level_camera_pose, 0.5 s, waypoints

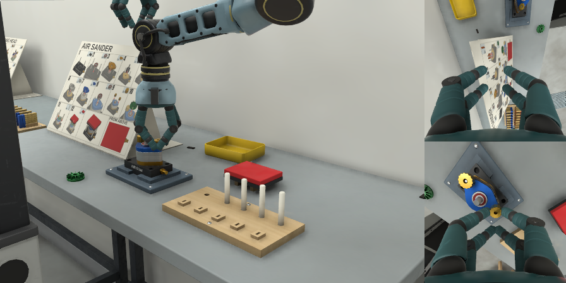R -120 283 926, -2 100 -1, 100 2 5, 15, tips 18 -15 131, 19 16 131, -19 6 130, -19 -6 130. L -194 45 1184, 0 100 0, -78 0 -63, 26, tips 19 21 131, 19 -21 131, -19 -21 131, -19 21 131. Base. Camera 1258, 0 29 96, 100 1 0
R470571482498600499600502505015t500500500i500500500m500500500r500500500 L451511546500600500422500437026t500500500i500500500m500500500r500500500 B500500500

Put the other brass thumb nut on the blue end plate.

R473571483499600499568502574030t500494500i500508500m500514501r500486500 L452511546500600500422500437026t500499500r500499500
